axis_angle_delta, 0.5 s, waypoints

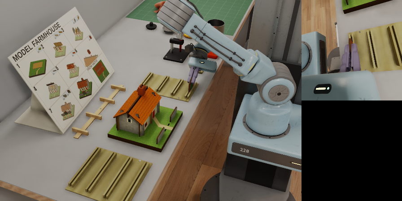R 32 -298 53, 82 0 -58, -1 -100 -1, 3. Base. Camera 1222 25 838, -75 -31 -58, -38 93 0

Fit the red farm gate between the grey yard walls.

position: 4.3 -0.1 3.5; rotation: -0.92 -0.31 0.23 0.7; gripper: 0.0
base: 0.1 0.0 0.0
